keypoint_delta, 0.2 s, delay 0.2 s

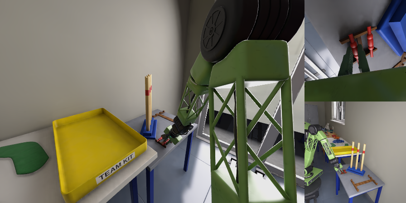R 95 524 596, -34 87 34, -62 -49 62, 14. Base. Head 0 19. Camera 533, 0 33 94, 100 0 0

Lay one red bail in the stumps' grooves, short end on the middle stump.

R499476501492493509510507491 B500500500
